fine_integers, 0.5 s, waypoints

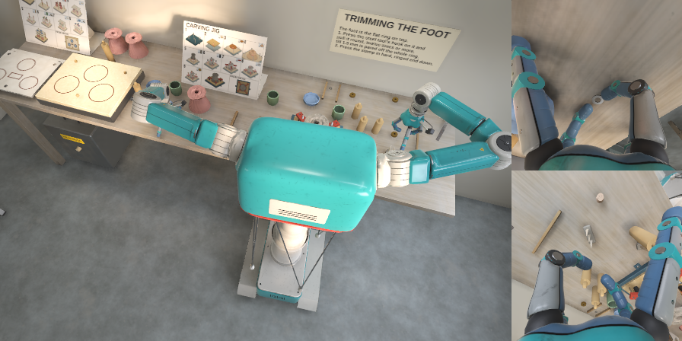R 350 -372 189, 0 0 -100, 12 99 0, 22, tips 0 -18 111, 96 0 109, 0 18 111, -96 0 109. L 341 666 -1, -1 1 -100, -23 -97 -1, 21, tips 0 17 111, 96 0 108, 0 -18 111, -94 0 110. Base. Camera -581 41 1256, 51 11 -86, 21 -98 0
35038,-37166,18866,1861,31316,8,2198,0,-1766,11147,9590,0,10881,0,1772,11066,-9587,0,10892,34109,66553,-129,-31075,3591,180,2128,0,1708,11058,9634,0,10843,0,-1760,11091,-9414,0,11040,0,0,0

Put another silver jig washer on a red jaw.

35118,-37101,18913,1852,31335,73,2164,0,-1775,11059,9591,0,10903,0,1782,11060,-9649,0,10864,34084,66543,-513,-31106,3745,186,928,0,1227,11084,9640,0,10825,0,-1018,11142,-9634,0,10840,-4,0,-6
